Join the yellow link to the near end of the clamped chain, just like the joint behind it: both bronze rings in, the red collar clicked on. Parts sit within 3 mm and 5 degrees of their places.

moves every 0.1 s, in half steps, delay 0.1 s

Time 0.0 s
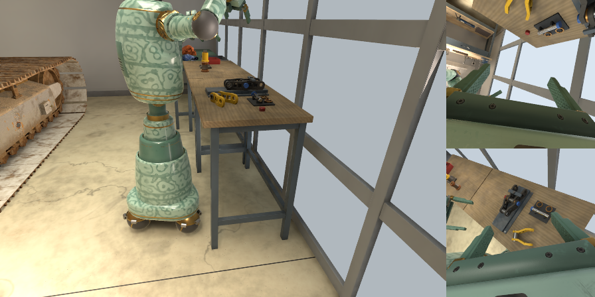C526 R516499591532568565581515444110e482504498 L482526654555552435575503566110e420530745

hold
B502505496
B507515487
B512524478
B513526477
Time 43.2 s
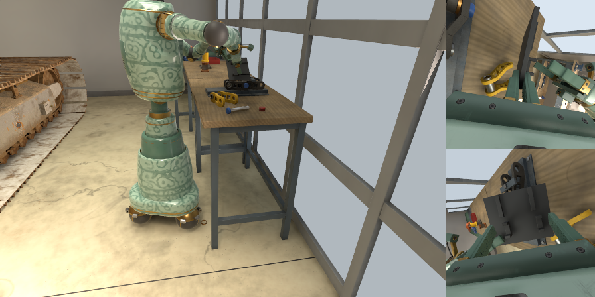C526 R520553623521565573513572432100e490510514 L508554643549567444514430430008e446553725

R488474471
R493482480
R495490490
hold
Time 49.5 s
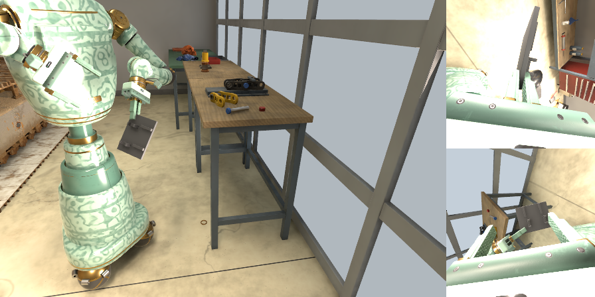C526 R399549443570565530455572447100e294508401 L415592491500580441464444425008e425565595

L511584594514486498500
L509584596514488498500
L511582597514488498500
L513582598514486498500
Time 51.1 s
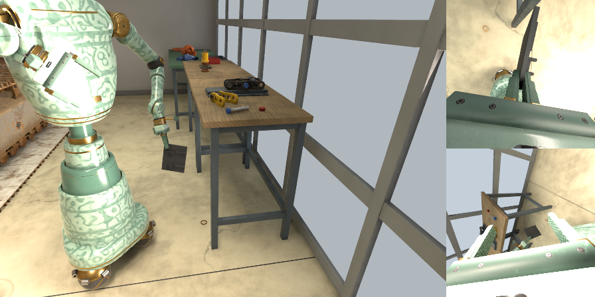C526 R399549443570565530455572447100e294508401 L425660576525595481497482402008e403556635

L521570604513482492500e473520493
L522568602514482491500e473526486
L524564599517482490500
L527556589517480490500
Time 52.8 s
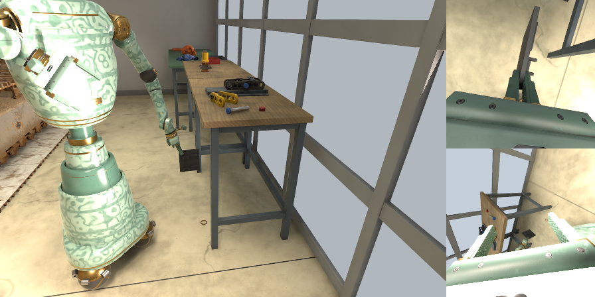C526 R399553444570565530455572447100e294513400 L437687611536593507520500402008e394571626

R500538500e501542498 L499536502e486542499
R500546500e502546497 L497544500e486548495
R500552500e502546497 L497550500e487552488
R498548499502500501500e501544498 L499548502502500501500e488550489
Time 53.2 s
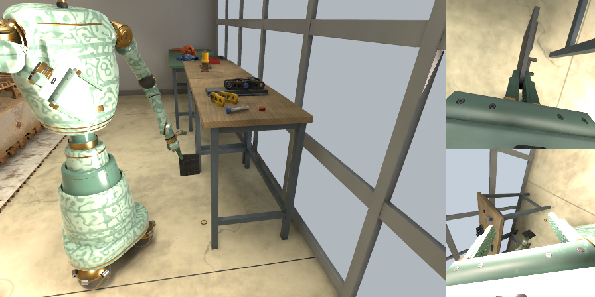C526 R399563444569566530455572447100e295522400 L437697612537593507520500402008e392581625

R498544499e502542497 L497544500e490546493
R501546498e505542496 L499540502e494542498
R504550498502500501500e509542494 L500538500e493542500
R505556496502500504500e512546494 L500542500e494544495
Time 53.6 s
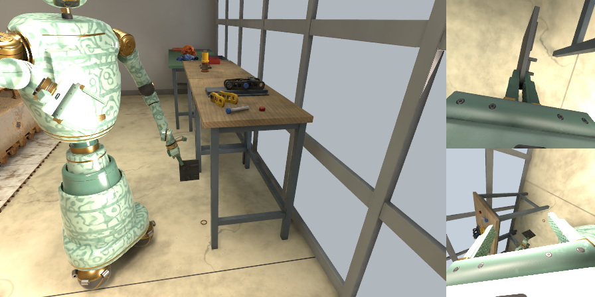C526 R400573443569566530454572447100e296531399 L437706612536593508520500402008e390590623

R505556496502500504500e513546492 L498540499e494544495
R505552496502500504500e513544492 L500536500e494540498
R507554498502500504500e513544492 L499538502e494542495
R507556498504500505500e515544493 L497540500e495542494
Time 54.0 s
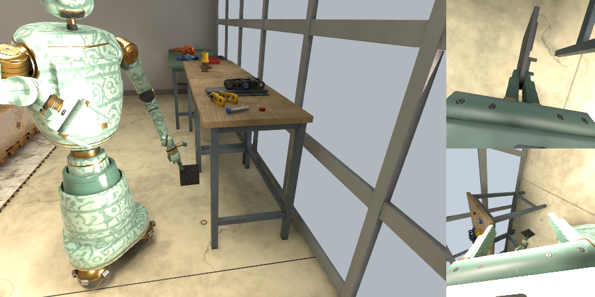C526 R401585442567568531452571449100e298541397 L437715612536593508520500402008e390599622

R505556496504500505500e513542492 L497540500e494540495
R505552496502500504500e513542492 L500536500e494540498
R505552496502500504500e513544492 L502536501e494540498
R505554496502500504500e513546492 L500538500e495540496
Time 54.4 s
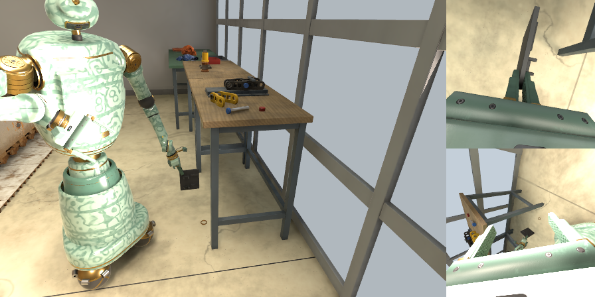C526 R402597442564569533450571450100e301550396 L436724612536593508520500402008e389608621

R505560496504500505500e516548492 L498542499e496542492
R505560496504500505500e516546492 L498542499e496542492
R505558496502500507500e516546492 L500538500e495540494
R504556498e516544492 L500536503e494540495
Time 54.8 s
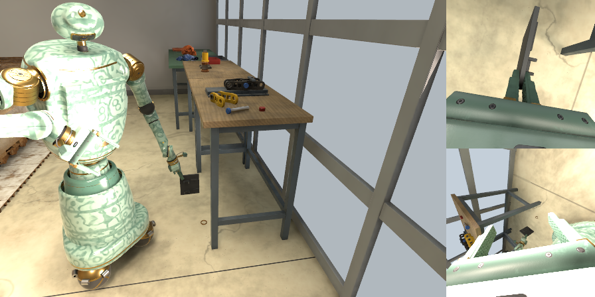C526 R404610441561571534447569452100e304560394 L436733612536593508520500402008e388617620

R504560498504500505500e516546492 L499540502e496542492
R505558496504500505500e516546492 L497540500e496542492
R505556496504500505500e516546492 L500538500e495540494
R504558498504500505500e517546490 L500538500e496542492
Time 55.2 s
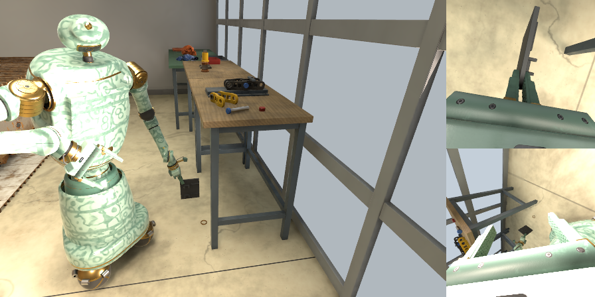C526 R405622440559573536444568453100e307569392 L436741612536593508520500402008e388625619

R504562498502500507500e517548490 L500542500e495542489
R505562496502500507500e517548490 L500542500e495542489
R504560498504500505500e517548490 L500540500500498500500e494542491
R504562498504500505500e517550490 L500540500e495542489
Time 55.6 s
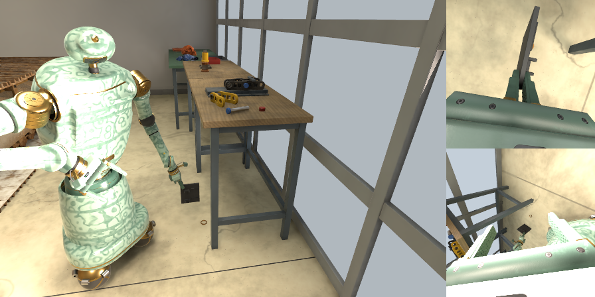C526 R406635440555574538441567455100e311580390 L436751612536593508520500402008e388634617

R504564498502500507500e517550490 L500542500e497542488
R504562498504500508500e517548490 L500540500e495542486
R503558500505500506500e516544492 L500538500e494540488
R501556498504500505500e514544491 L500538500e495540489
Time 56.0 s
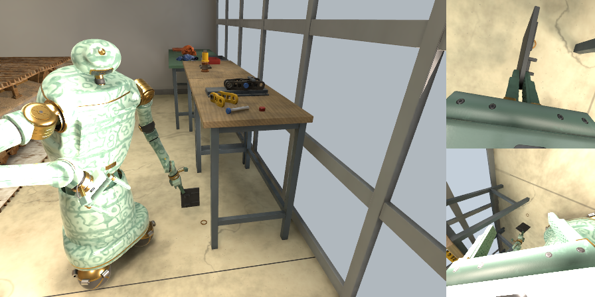C526 R407649439551576540438565457100e315590388 L436760612536593508520500402008e387643614

R502560497502500507500e516548492 L500540500e497542488
R502560497502500507500e517548490 L501540498e496542485
R501552498504500505500e514544491 L501534498e494538488
R500542500502500504500e510538493 L501528498500500497500e492532494
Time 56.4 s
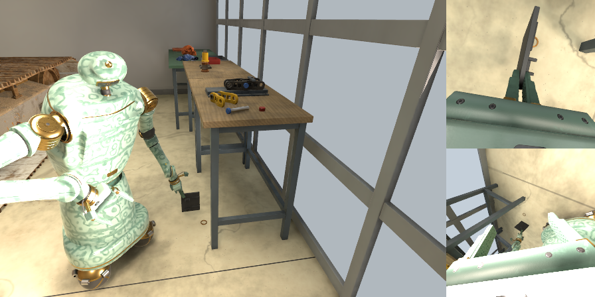C526 R407661439548577542435563458100e318600387 L437768612536593508520500402008e387652612

R500532500502500504500e509528494 L503520500e492524494
R500520500e508518496 L503512500e494518491
R500510500 L501506498
hold
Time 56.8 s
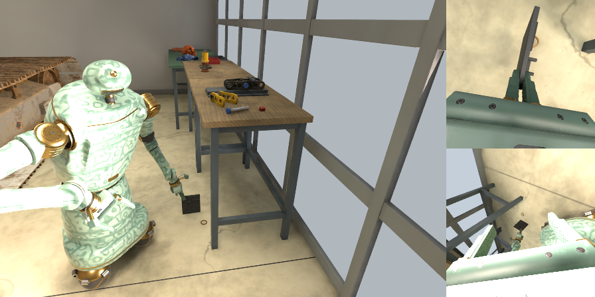C526 R407666439547577543434563459100e319604386 L437771611536593508520500402008e386656611

hold
L499498502
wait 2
L510506500500498497500
L526518502498494499500
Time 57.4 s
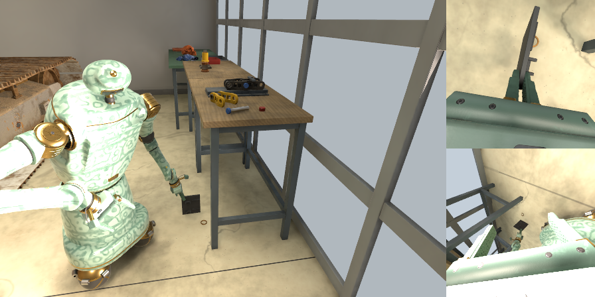C526 R407666439547577543434563459100e319604386 L437771611536593508520500402008e386656610

L536526501500490500500
L539530501500488500500
L531532498500490500500
L524534498500492500500
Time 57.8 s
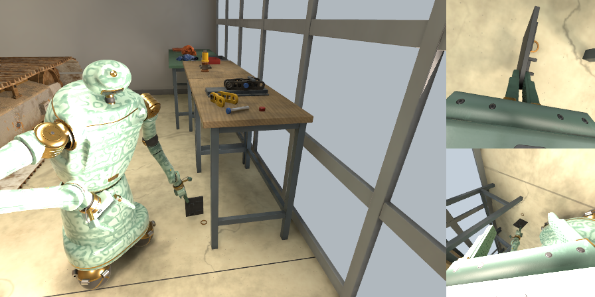C526 R407666439547578543434563459100e319604386 L445778612536593510527499404008e396662604

L516532495
L512528494501496498500
L508518496
hold
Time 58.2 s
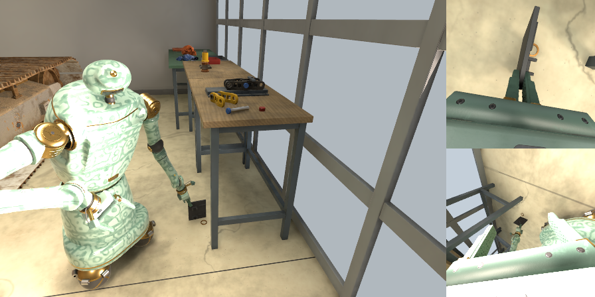C526 R408666439547578543434563459100e319604386 L448785611536593511531500405008e403667596

hold
hold
hold
L500500500
L500502500
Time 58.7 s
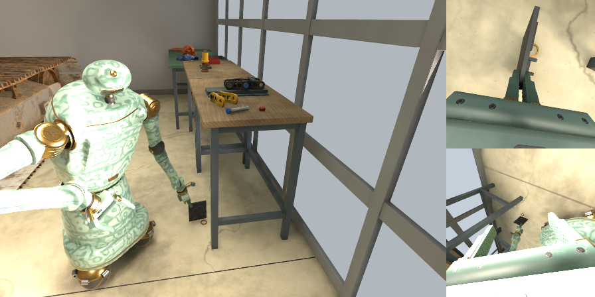C526 R408666439547578543434563459100e319604386 L448785611536593512531500405008e404667596

L500504500
L500504500
hold
L498502499
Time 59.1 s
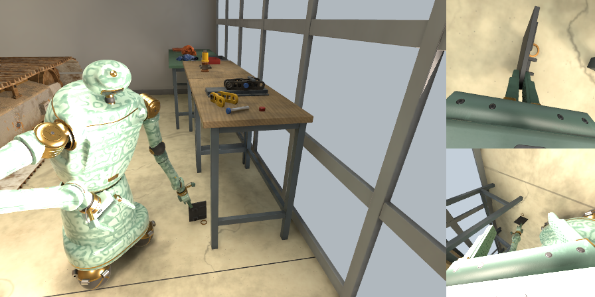C526 R408666439547578543434563459100e319604386 L448786611536593512531500405008e405668595

L500502500
hold
L500500500
L500502500
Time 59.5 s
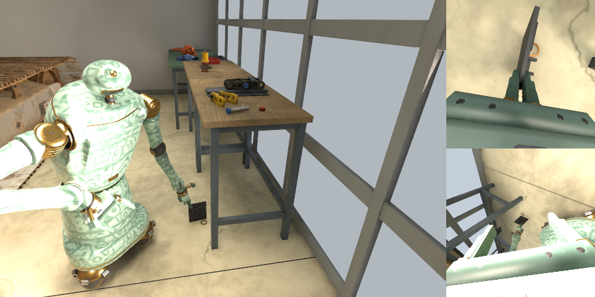C526 R408666439547578543434563459100e319604386 L448787611536593512531500405008e406668594

hold
L500500500
L500500500
hold
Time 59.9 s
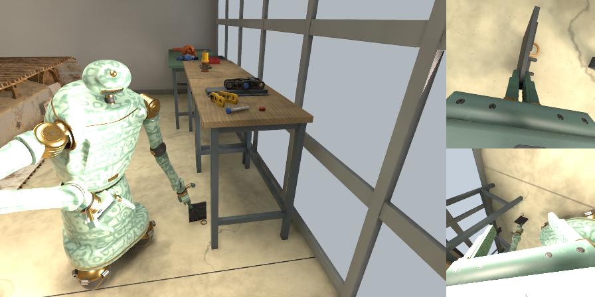C526 R407666439547577543434563459100e319604386 L448787611536593512531500405008e406669593

hold
hold
hold
L502496497
L504496491
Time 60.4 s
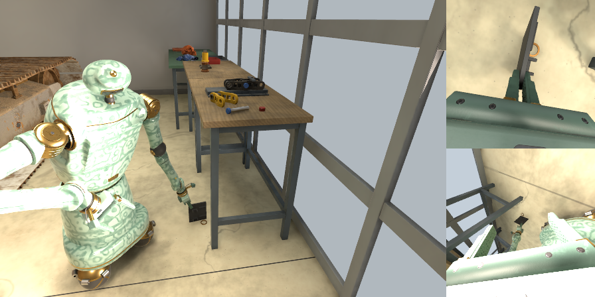C526 R407666439547577543434563459100e319604386 L448787611535593512531500405008e406669593

L506494485500500500500
L508494479
L510496473
L510498465498500499500
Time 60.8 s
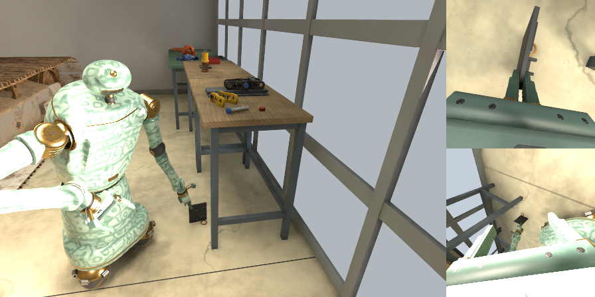C526 R408666439547578543434563459100e319604386 L450787607535593512531500405008e405669593

L513498462
L513498462
L513496462
L513496462
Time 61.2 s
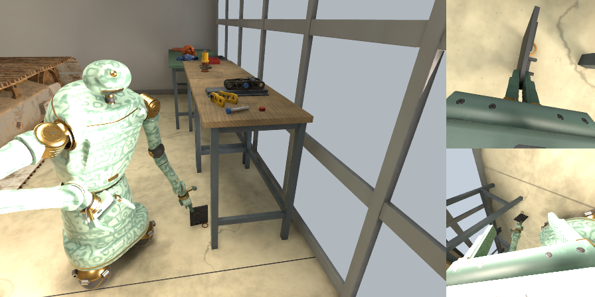C526 R408666439547578543434563459100e319604386 L452787599535593511531500405008e404670590

L511498461
L513498462
L513498462
L513496462
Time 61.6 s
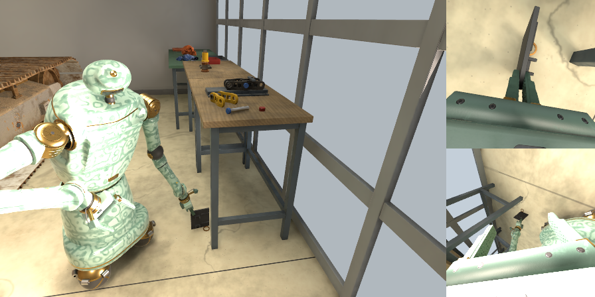C526 R408666439547578543434563459100e319604386 L455787591535593511531500405008e404671585

L511496464
L513496462
L513498462
L511498461
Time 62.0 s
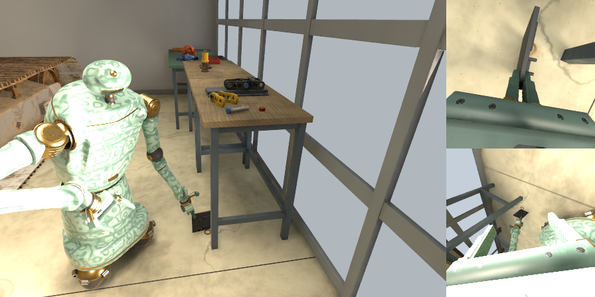C526 R408666439547578543434563459100e319604386 L457786584535593512531500405008e404672582

L510498465
L512496467
L509496474
L506498482
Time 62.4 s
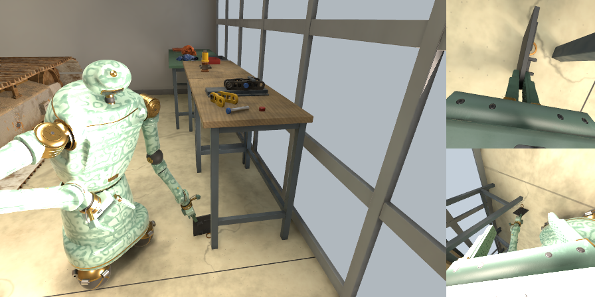C526 R408666439547578543434563459100e319604386 L460787576535593512532500405008e405673576

hold
hold
hold
L500496500
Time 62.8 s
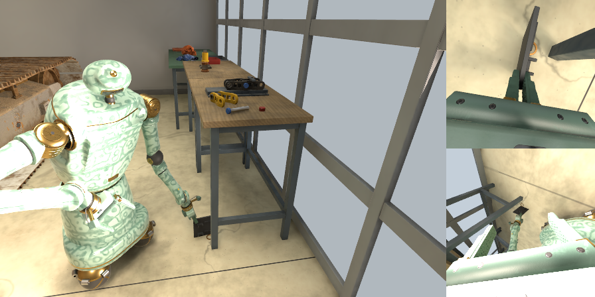C526 R408666439547578543434563459100e319604386 L460787574535593511531500405008e405673575

hold
hold
L502498494
L505498486
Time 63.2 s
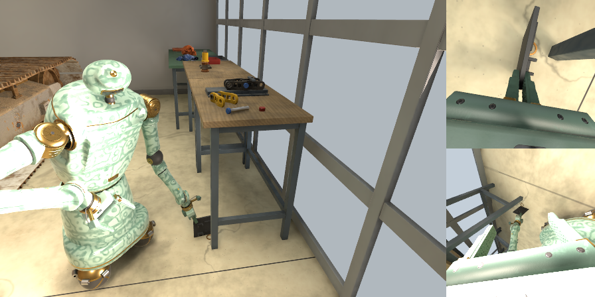C526 R408666439547578543434563459100e319604386 L460787574535593511531500405008e405673575

L509498481500502500500
L510498480
L509498477
L510498475501502498500
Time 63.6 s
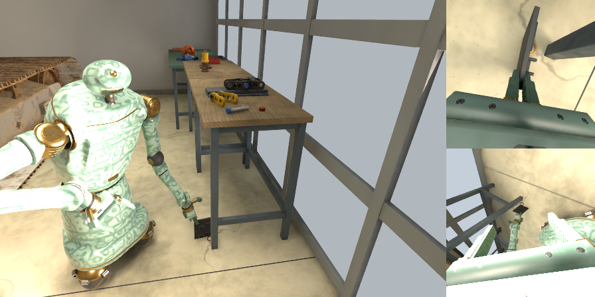C526 R408666439547578543434563459100e319604386 L462787570535593511531500405008e407674573

L510498480501508498500
L509498487501514498500
L506498495500514500500
L504498498498512499500
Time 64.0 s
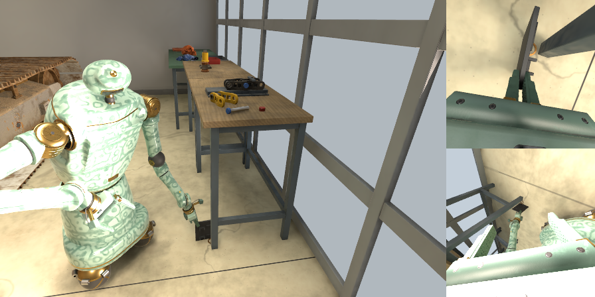C526 R408666439547578543434563459100e319604386 L464787567536593509523500403008e409674572

hold
hold
hold
L500498500
L501500498501500498500
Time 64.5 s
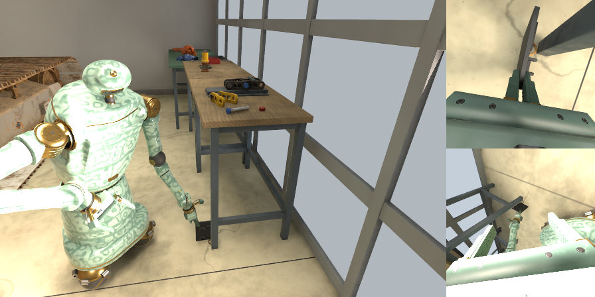C526 R408666439547578543434563459100e319604386 L464787566536593507520500402008e409674572

L501500496
L502498494
L501498496
L501498496
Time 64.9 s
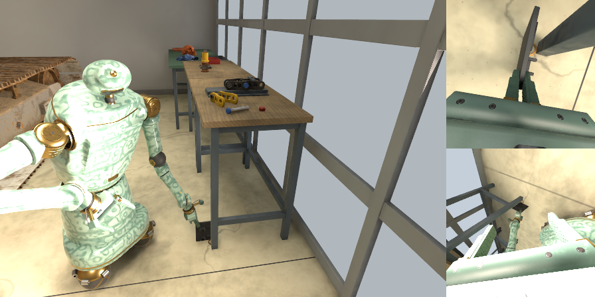C526 R408666439547578543434563459100e319604386 L465787566536593508521500402008e410674571

L499498494500502500500
L502498494
L502498494
hold
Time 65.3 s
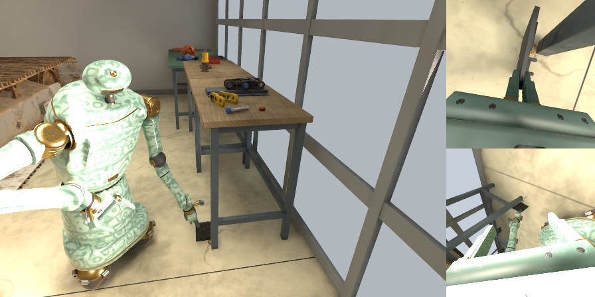C526 R408666439547578543434563459100e319604386 L465787565536593509520502402008e410674570

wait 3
L502496494
hold
L500494493
L502492494
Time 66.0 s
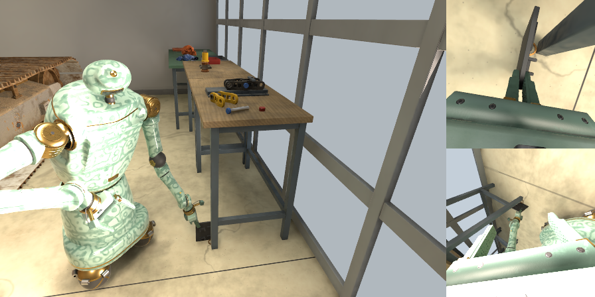C526 R408666439547578543434563459100e319604386 L465787565536593510521502402008e410674570

L502490494
L502488494
L502488494
L502488494
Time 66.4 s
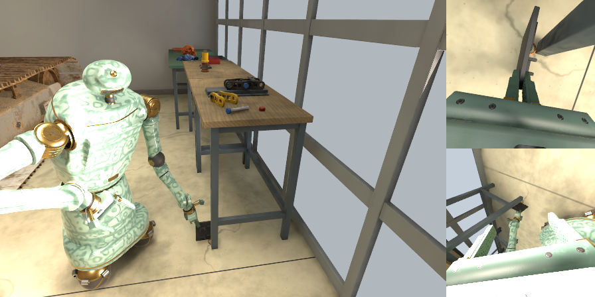C526 R408666439547577543434563459100e319604386 L465785565535593510521503402008e407674571

L502488494
L500488493
L500488493e493498520
L501488491
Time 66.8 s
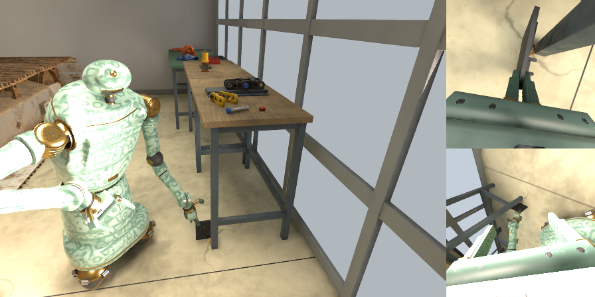C526 R408666439547577543434563459100e319604386 L465783564536593510521503402008e405674573

L503490492
L500492493
L500492493
hold
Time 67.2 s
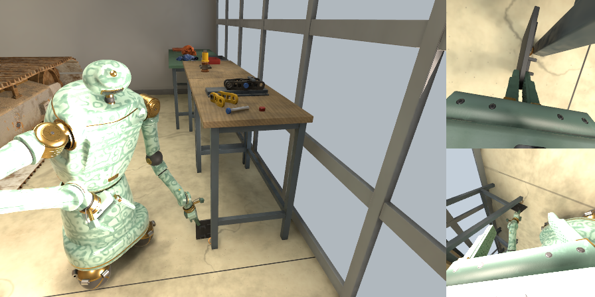C526 R408666439547577543434563459100e319604386 L465781564536593510521502402008e404673574

L501496496
hold
hold
L501498498494502498500
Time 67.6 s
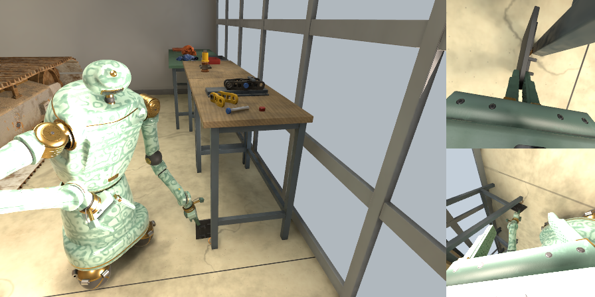C526 R408666439547577543434563459100e319604386 L465781563536593510521502402008e404673575

L500496500490502497500
L499494504485502497500
L498494506482502497500
L500494507482500497500
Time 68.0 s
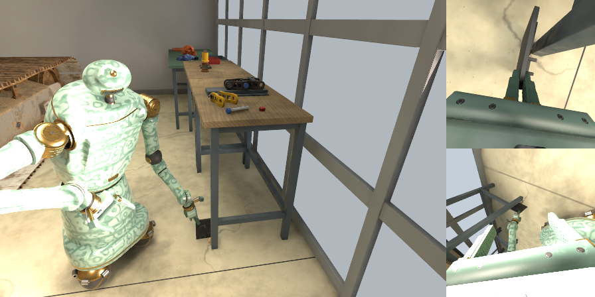C526 R408666439547577543434563459100e319604386 L465780565537593504520496402008e403672580

L499496509481500496500
L497496510481502496500
L497496508482502494500
L498496506484502495500
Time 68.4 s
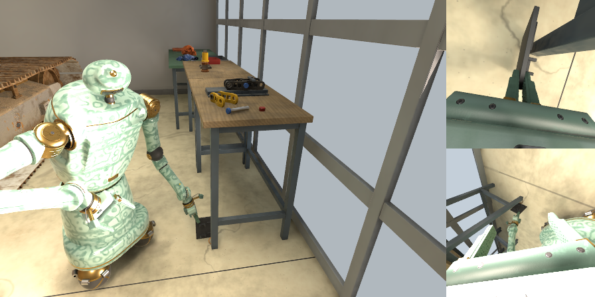C526 R407666439547577543434563459100e319604386 L464780567539592493520484403008e404671587

L499496504485500497500
L500498503490500497500
L499498502494500498500
L500498500496502499500
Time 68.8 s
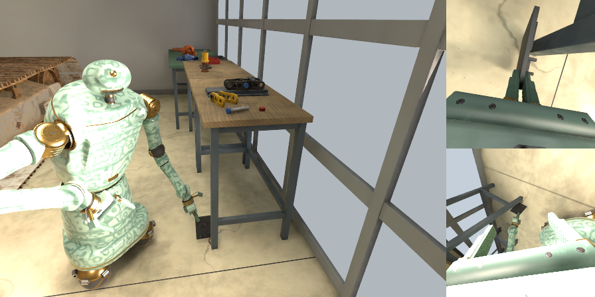C526 R407666439547577543434563459100e319604386 L464779568541590486520476405008e405669590

hold
hold
L501498498
L501498496496500499500
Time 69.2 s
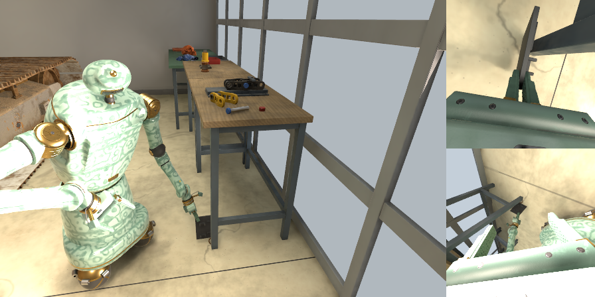C526 R407666439547577543434563459100e319604386 L464779568541590485519475405008e406669591

hold
L500498497494500498500
L501498498494502498500
L501498498496502499500
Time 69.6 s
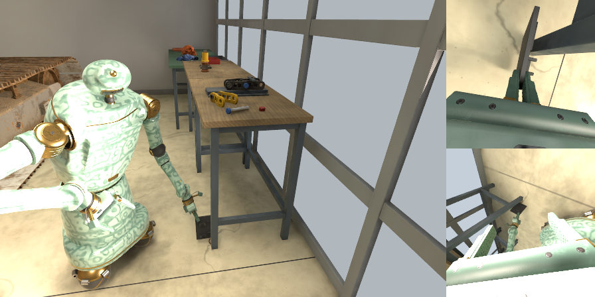C526 R407666439547577543434563459100e319604386 L464779568542589482519472406008e406669593

L502498494496500499500
L502498494
L502498494
L503498492
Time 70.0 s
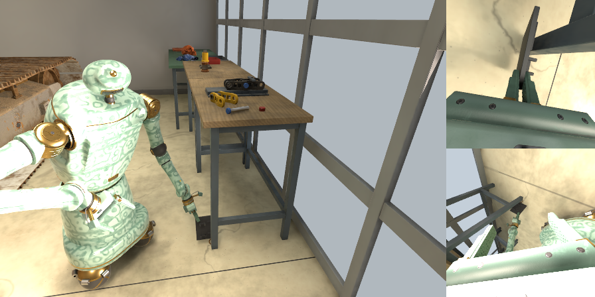C526 R407666439547577543434563459100e319604386 L464779567542588480519470407008e407669593

L501498491
L502498494
L501498496
L501498496
